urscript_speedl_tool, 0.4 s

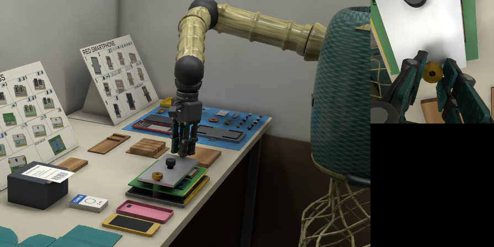R 34 603 1699, -1 100 -1, -66 0 75, 25. Base. Camera 1494, 2 30 95, 100 -7 0

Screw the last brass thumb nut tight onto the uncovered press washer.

speedl(in_tool([0.000, 0.000, 0.000, -0.02, -0.01, 1.92]), a=5)
rq_move(214)
set_base([0.000, 0.000, 0.000])
